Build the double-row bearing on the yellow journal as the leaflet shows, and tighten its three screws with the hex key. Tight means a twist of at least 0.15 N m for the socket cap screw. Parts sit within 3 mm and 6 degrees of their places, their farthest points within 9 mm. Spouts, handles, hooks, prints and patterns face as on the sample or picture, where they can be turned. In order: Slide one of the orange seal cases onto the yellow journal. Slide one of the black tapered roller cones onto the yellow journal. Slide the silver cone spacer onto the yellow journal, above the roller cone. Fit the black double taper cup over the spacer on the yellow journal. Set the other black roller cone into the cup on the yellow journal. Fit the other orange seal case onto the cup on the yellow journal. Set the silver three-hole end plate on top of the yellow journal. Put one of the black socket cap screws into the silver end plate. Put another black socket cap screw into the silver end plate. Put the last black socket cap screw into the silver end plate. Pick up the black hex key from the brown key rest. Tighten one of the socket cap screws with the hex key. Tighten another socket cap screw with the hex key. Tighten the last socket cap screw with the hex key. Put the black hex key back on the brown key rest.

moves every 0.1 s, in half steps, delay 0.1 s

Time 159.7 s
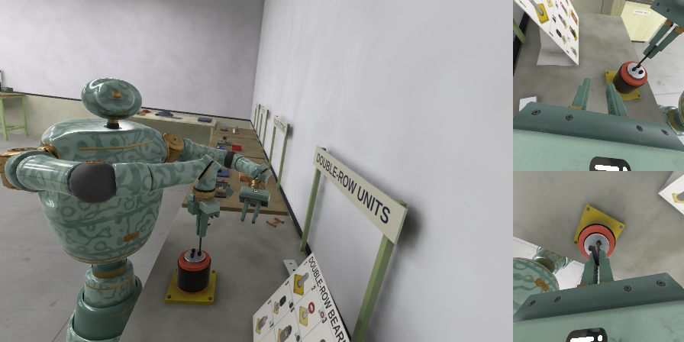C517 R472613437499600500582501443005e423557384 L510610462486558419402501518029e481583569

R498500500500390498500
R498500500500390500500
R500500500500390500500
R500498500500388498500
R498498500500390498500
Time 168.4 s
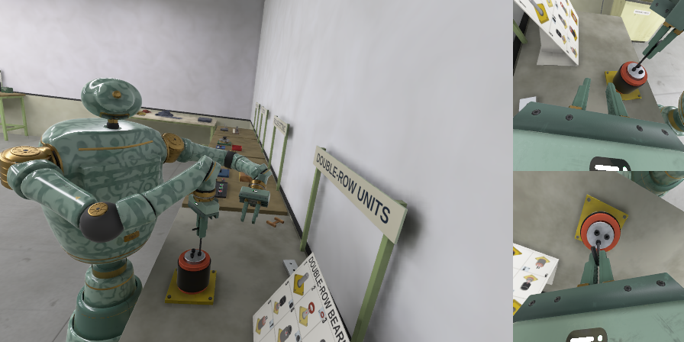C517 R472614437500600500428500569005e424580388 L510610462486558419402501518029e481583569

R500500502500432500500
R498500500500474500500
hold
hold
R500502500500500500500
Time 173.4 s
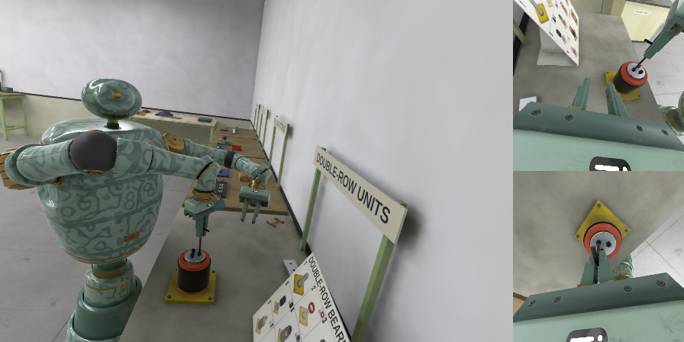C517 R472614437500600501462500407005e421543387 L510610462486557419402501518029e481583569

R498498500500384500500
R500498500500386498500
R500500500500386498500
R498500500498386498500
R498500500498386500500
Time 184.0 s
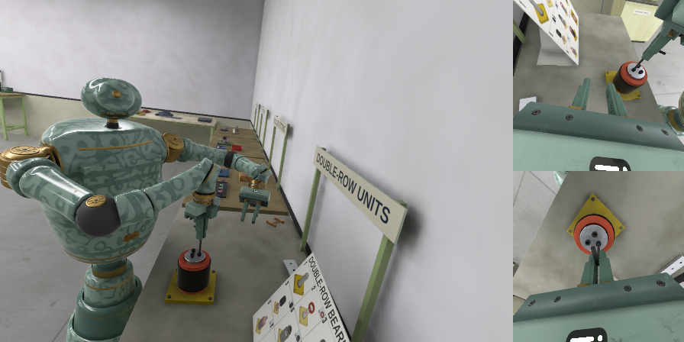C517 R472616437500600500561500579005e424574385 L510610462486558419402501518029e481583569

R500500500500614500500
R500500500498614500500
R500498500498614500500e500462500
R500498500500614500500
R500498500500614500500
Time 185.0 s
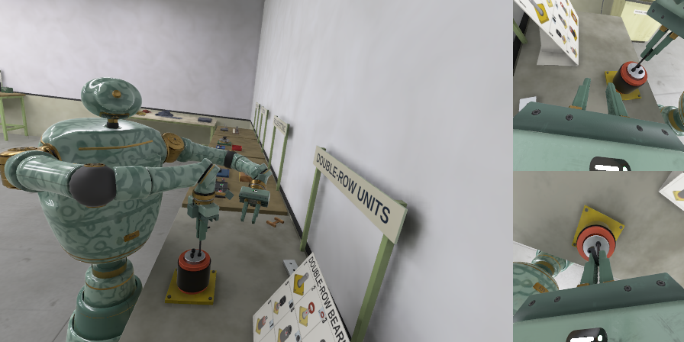C517 R472616437500600500587500451005e423560384 L510610462486557419402501518029e481583569

hold
hold
R500500500498514500500
R500500500498530498500
R498500500498538498500
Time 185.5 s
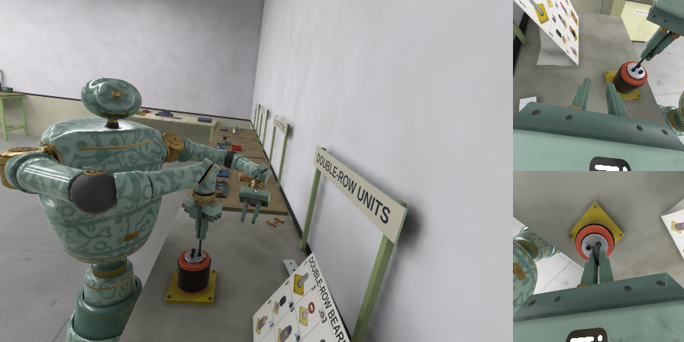C517 R472616437500600500587500451005e423560384 L510610462486557419402501518029e481583569

R498500500498538498500
R500500500500526500500
hold
hold
R498498500500494500500
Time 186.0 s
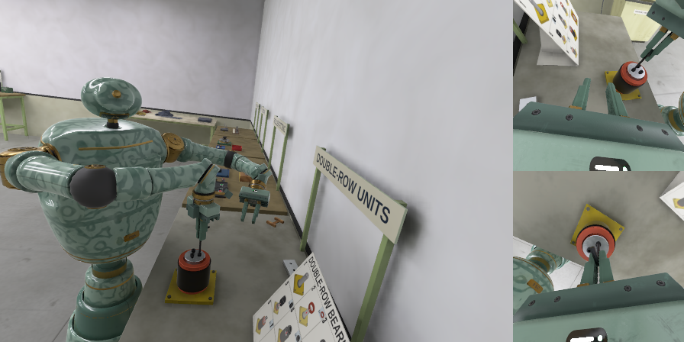C517 R472616437501600499573499432005e423557384 L510610462486558419402501518029e481583569

R498494500500488500500
R498484500500484502500
R498476500500478500500
R498482500500448500500
R498492500500416500500
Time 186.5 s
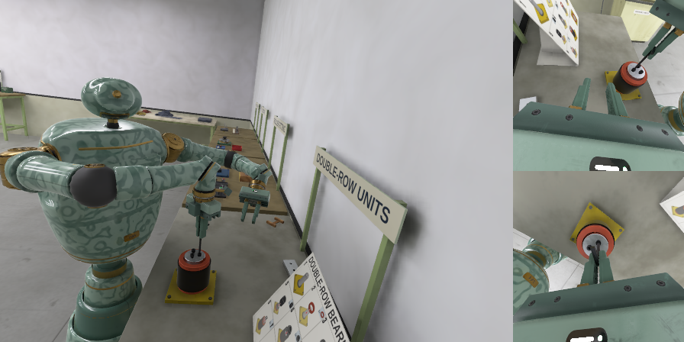C517 R472613437501600499583499444005e423557384 L510610462486557419402501518029e481583569

R500500500498400500500
R500500500498398500500
R500500500498398500500e504544504
R500498500500396500500
R500500500500396500500
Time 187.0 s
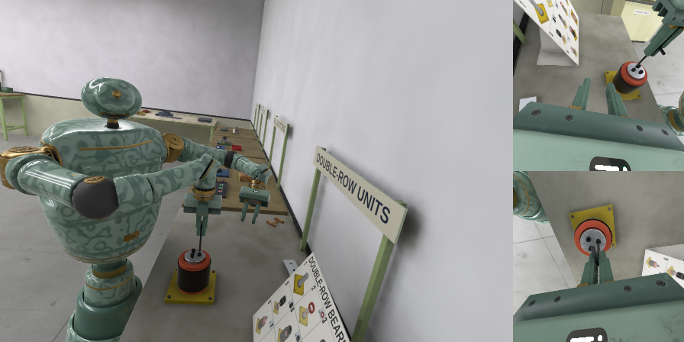C517 R472612437500600499595500531005e424568385 L510610462486558419402501518029e481583569

R498500500500396500500
R498500502500396500500e502540510
R498498502498396500500
R498498500498398500500
R500500500500398500500
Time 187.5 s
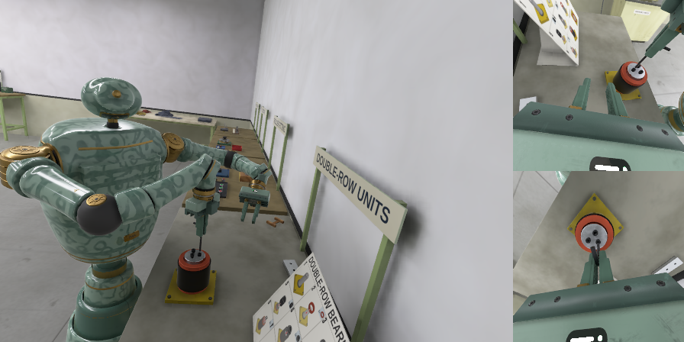C517 R472612437500600499530501595005e424577387 L510610462486558419402501518029e481583569

R500500500500396500500e500514504
R498500500500396500500e500504500
R498498500500396500500e500498500
R498498500500396502500e500500502
R500498500500396500500e502498502
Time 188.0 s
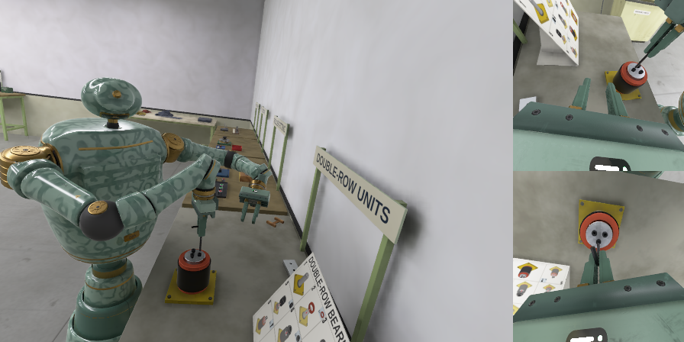C517 R472612437500600499441501581005e424579388 L510610462486557419402501518029e480583569

R500500502500396500500
R500500500500398500500
R496498498500404500500
R486500492500438500500
R478500486
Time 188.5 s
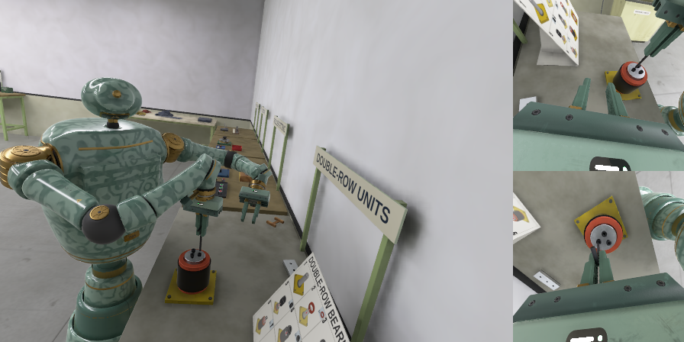C517 R472612437500600500401500511005e424583389 L510610462486557419402501518029e481583569

R474500484
R476500486
R486500492
R494500496
hold
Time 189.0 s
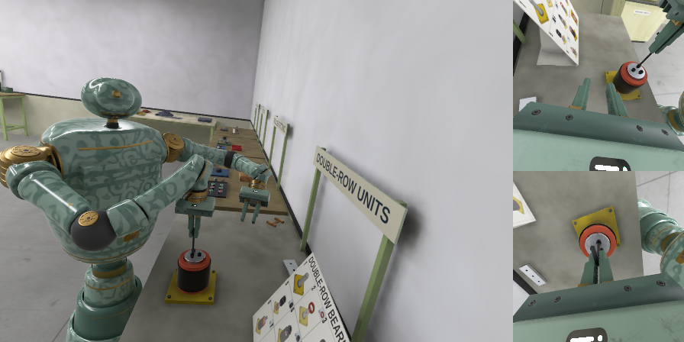C517 R467613434500600500400500500005e421584384 L510610462486558419402501518029e481583569

R500500500498498500500
hold
R498498502500500500500
R498498500
R500500500
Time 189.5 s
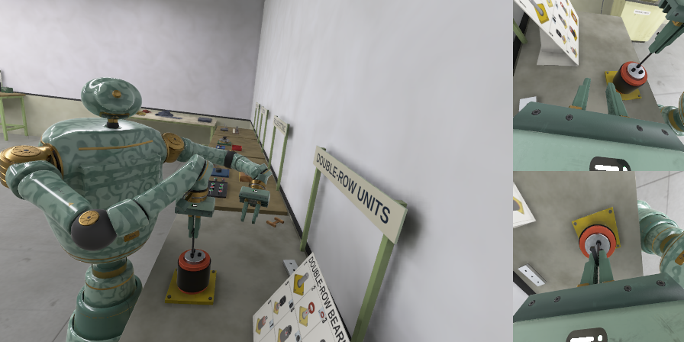C517 R467613434500600499400500500005e421583384 L510610462486557419402501518029e481583569

R500504500500508500500
R500504500500546500500
R498500500500588498500
R498498500500610498500e498466484
R498498500502614500500
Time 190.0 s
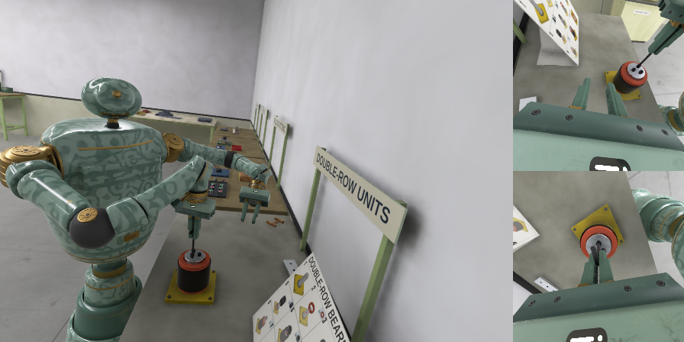C517 R467613434500600499409501541005e421579382 L510610462486557419402501518029e481583569

R500500500502614500500
R500498500500616498500
R500498500500614498500
R500498500500614500500
R498498500502614500500e498462496
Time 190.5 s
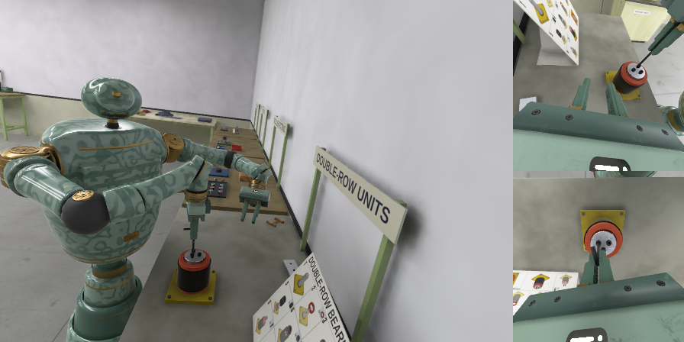C517 R467614434501600499480501598005e421569379 L510610462486557419402501518029e481583569

R498498500500616500500
R498500500500616500500
R500500500500614500500
R498498500500614498500
R498500500500614498500
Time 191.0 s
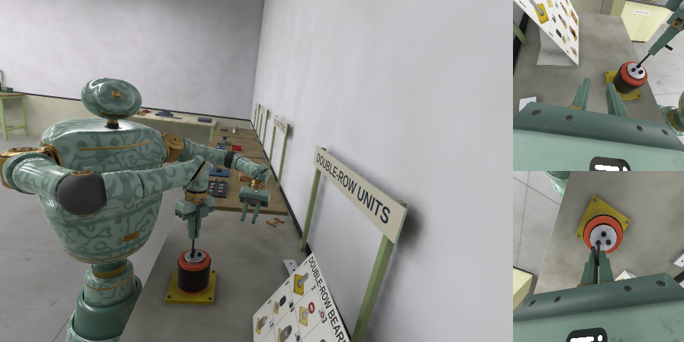C517 R467614434500600499575501566005e420558379 L510610462486557419402501518029e481583569

R498500500502614500500
R498500502502614500500
R500500500500614500500
R500500500500614500500
R498500500502616500500
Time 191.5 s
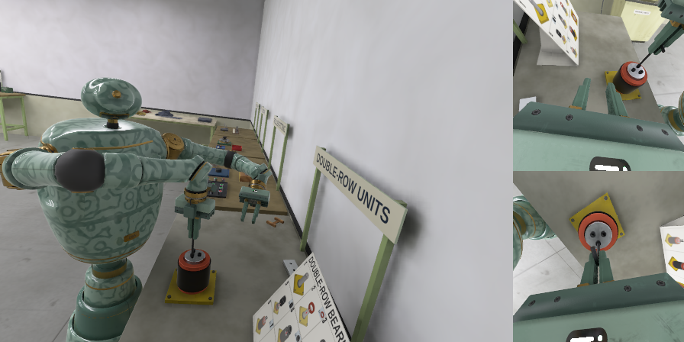C517 R467614434500600499591499459005e418544382 L510610462486557419402501518029e481583569

R498500500502616500500
R498500500500614500500
R498500500500614500500
R498502500500614500500
R498502500500614500500
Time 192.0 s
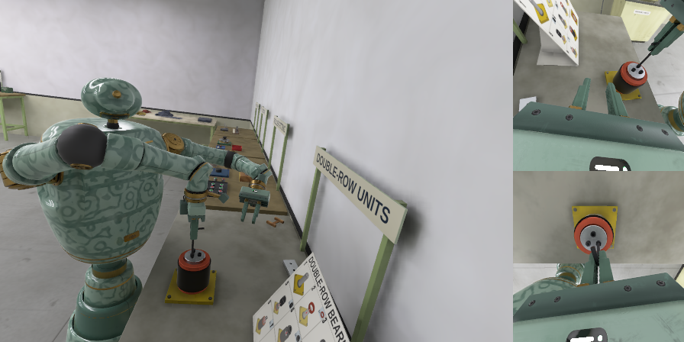C517 R467614434500600500510500400005e417533388 L510610462486557419402501518029e481583569

R498502500500614500500e498472526
R500502500500614500500e500488514
R500504500500616500500e502500504
R500504500500616500500e502504498
R498504500500614500500
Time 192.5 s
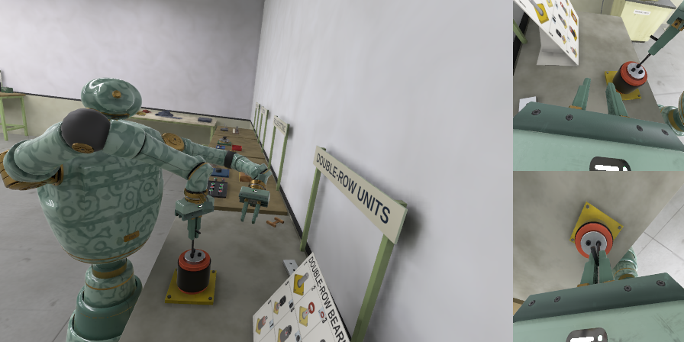C517 R467614433500600499419500442005e416529391 L510610462486557419402501518029e481583569

R500506500502606500500
R500506502500568500500
R500506502500526500500
hold
hold
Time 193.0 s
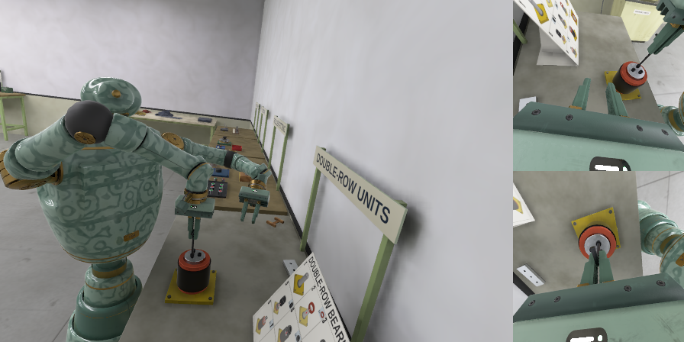C517 R467614433500600499400500500005e416525395 L510610462486558419402501518029e481583569

R500498502500492498500
R500494502500480500500
R500492502500444500500
R498494500500408500500
R498498498500390500500
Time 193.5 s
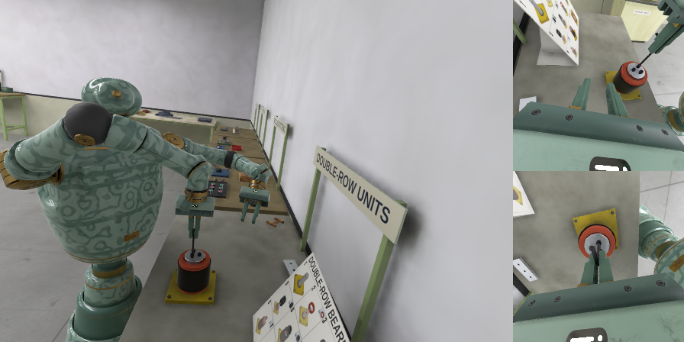C517 R467613434500600499402500482005e416526393 L510610462486557419402501518029e480583569

R500500500500388500500
R500500500500388500500
R498498500498388500500
R498498500498388500500
R500500500500388500500
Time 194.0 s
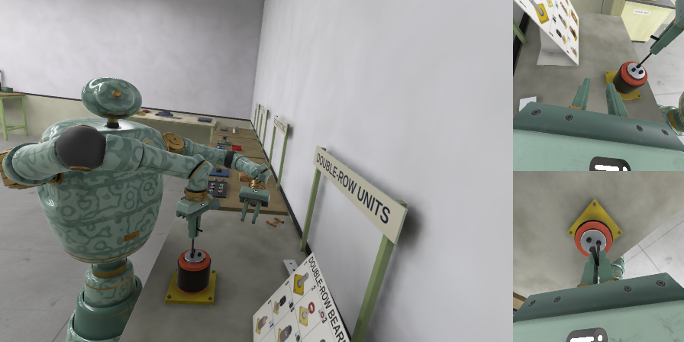C517 R467613434501600499473499404005e418540383 L510610462486558419402501518029e480583569

R500500500500388502500
R498500500498388502500
R498500500498388500500
R500500500500388500500
R500500500500388500500
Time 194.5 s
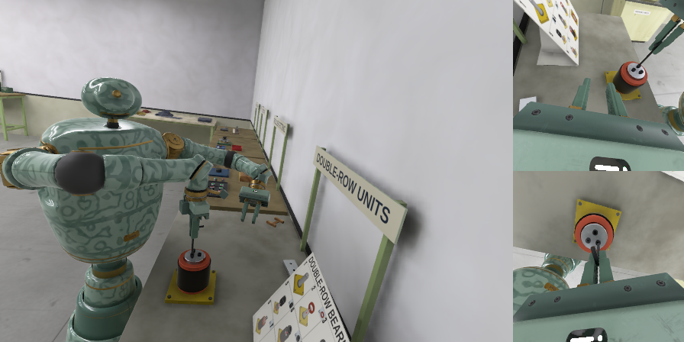C517 R467613434500600499560499420005e419550380 L510610462486558419402501518029e481583569

R500500500500388500500
R498500502500388500500
R498498502500388500500
R498498500500388500500
R500500500498388500500e504548504
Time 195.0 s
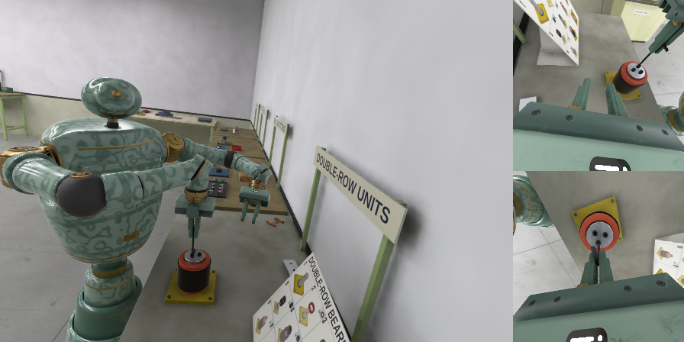C517 R467613434500600500599500510005e420561379 L510610462486558419402501518029e481583569

R500500500498388500500
R498500502500388500500
R498500500500388500500
R498502500500388500500e502546510
R498500500500388500500
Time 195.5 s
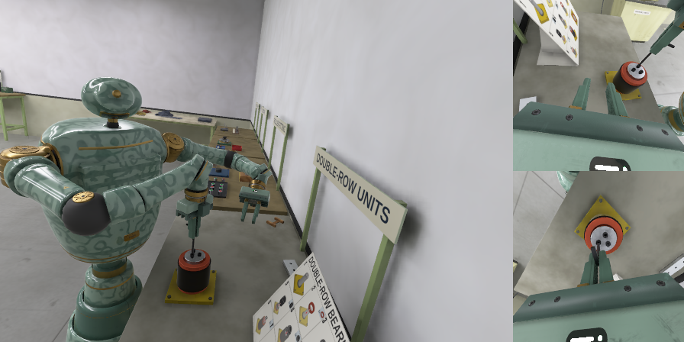C517 R467613434500600499534501594005e421575381 L510610462486558419402501518029e480583569

R500500502500388500500
R500500502500386500500e502514506
R498500500498386500500e500498500
R498498500498388500500e500498500
R500498500500396500500e500504502
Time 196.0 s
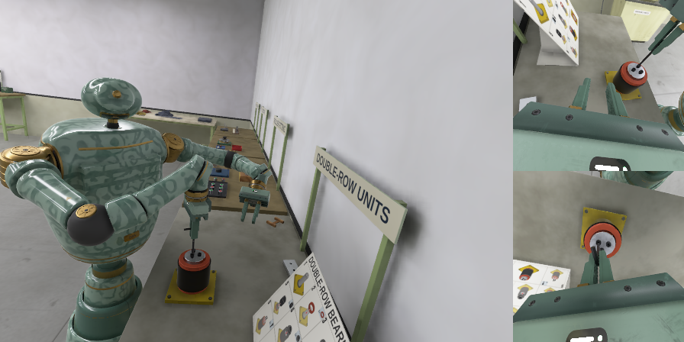C517 R467613434500600499445501583005e421579382 L510610462486558419402501518029e481583569

R500500500500434500500
R500500500500474500500
hold
hold
R496502502
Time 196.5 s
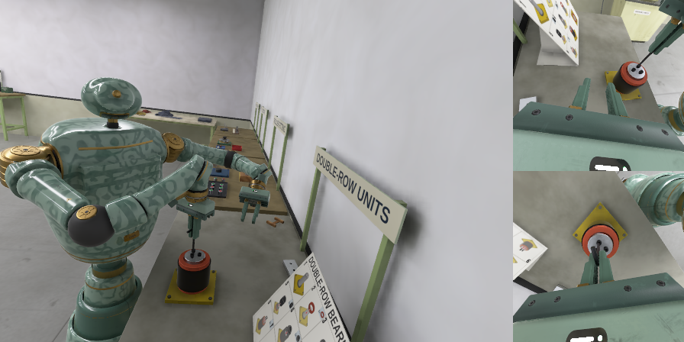C517 R467613434500600499411501547005e421580382 L510610462486558419402501518029e481583569

R496504502500502500500
R496506500500508500500
R498504500500522500500
R500504500500556500500
R500504498500590500500
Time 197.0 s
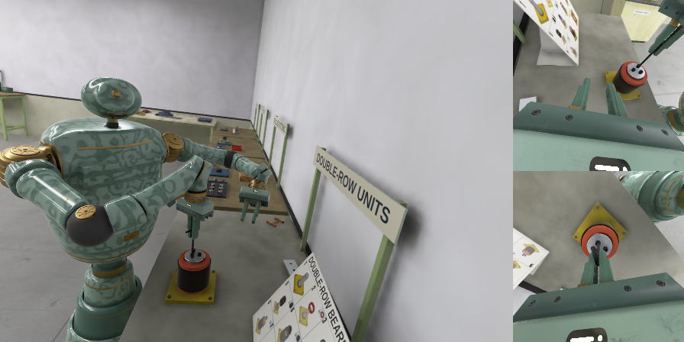C517 R467614434500600499422501563005e421578382 L510610462486558419402501518029e481583569

R500504498500608500500
R500504498500610500500
R500504498500612500500e498464492
R500504498500612500500
R500504500500612500500
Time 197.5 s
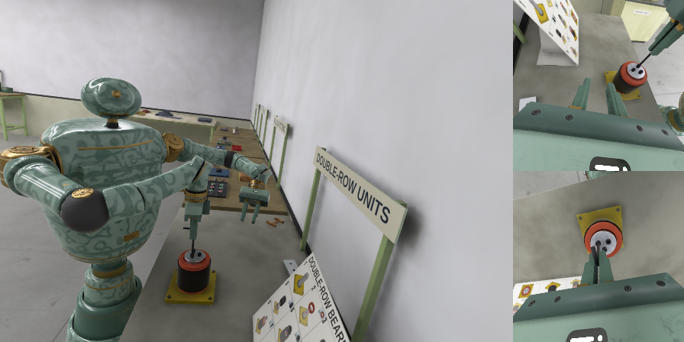C517 R467614434500600499509501600005e420568379 L510610462486557419402501518029e481583569

R500504498500612500500
R500498500500610498500
R500496500500610498500
R500498500498610498500
R500498500500610500500
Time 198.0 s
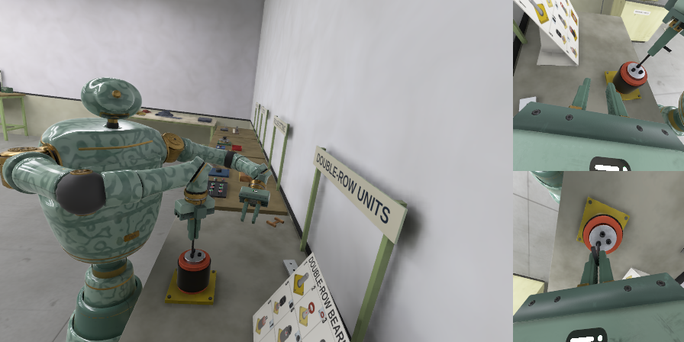C517 R467614434500600500589500545005e420556379 L510610462486557419402501518029e481583569

R498498500500610500500
R498498500500610500500
R498498500500610500500
R498498500500610500500
R498500500500610500500
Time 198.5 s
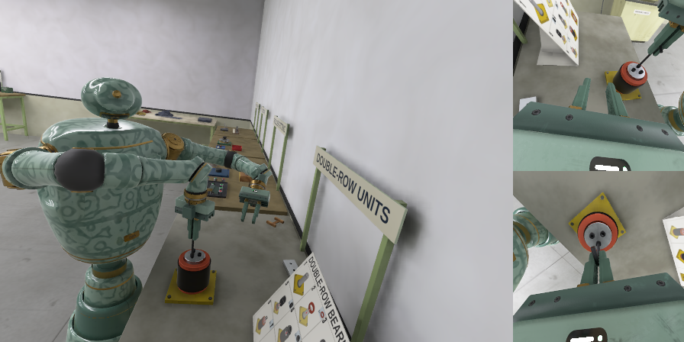C517 R467614434501600500586499449005e418545381 L510610462486558419402501518029e481583569

R498500500500610500500
R498498500500610500500
R498498500500610502500
R498498502500610502500
R498500502500610500500
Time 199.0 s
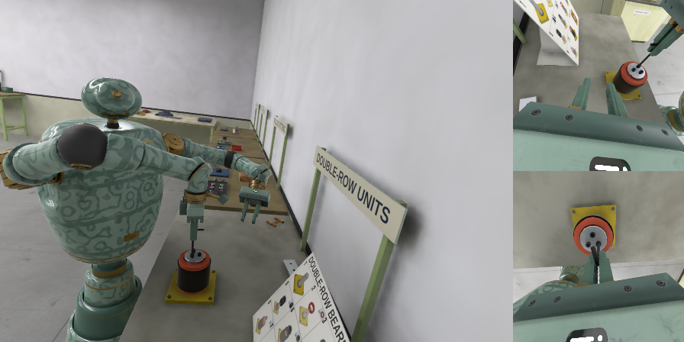C517 R467615434500600499504499400005e417534387 L510610462486558419402501518029e481583569

R498500502500608500500
R498498500500608500500e496480516
R498498500500610500500e498496502
R498498500502610498500e500500498
R498500500502610498500e500500498
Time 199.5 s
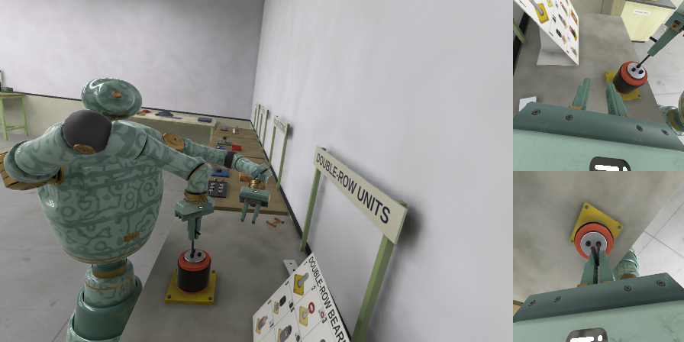C517 R467615433500600499424499435005e417529391 L510610462486557419402501518029e481583569

R498500502502610500500
R498500502502610500500
R498498502500602500500
R498498502500566500500
R498498502500526500500
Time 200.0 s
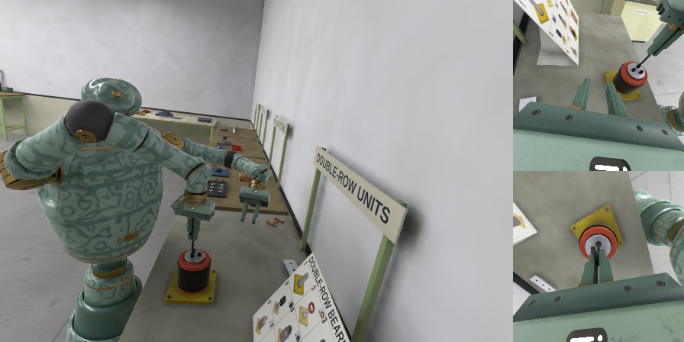C517 R467615433500600499404500526005e415524397 L510610462486557419402501518029e481583569

hold
hold
R500500500500492500500
R500498500500486500500
R500492500502484500500
